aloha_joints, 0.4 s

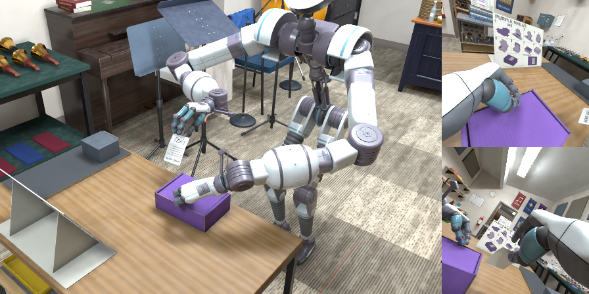R joints 76 54 -72 130 -25 -69 87, 729 -136 1014, 78 4 -62, 62 2 79, 26, tips 21 34 154, 30 80 154, 6 80 154. L joints 93 36 -76 74 99 -31 27, 900 36 896, -12 -72 -68, -99 16 0, 0, tips 23 -52 153, 30 -67 154, 6 -57 149. Torso joints 446. Base. Camera 1724 937 1841, -64 -56 -52, -67 74 2
[1.615, 0.630, -1.334, 1.299, 1.733, -0.542, 0.480, 0.00, 0.023, -0.052, 0.153, 0.030, -0.067, 0.154, 0.006, -0.057, 0.149, 1.332, 0.934, -1.251, 2.260, -0.432, -1.208, 1.515, 0.22, 0.021, 0.034, 0.154, 0.030, 0.080, 0.154, 0.006, 0.080, 0.154, 0.446, 0.000, 0.000, 0.000]

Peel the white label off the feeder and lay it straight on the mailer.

[1.606, 0.625, -1.332, 1.291, 1.738, -0.541, 0.467, 0.00, 0.022, -0.055, 0.152, 0.030, -0.066, 0.154, 0.005, -0.064, 0.154, 1.332, 0.932, -1.250, 2.253, -0.431, -1.203, 1.516, 0.22, 0.022, 0.034, 0.154, 0.030, 0.081, 0.155, 0.006, 0.080, 0.154, 0.445, 0.000, 0.000, 0.000]
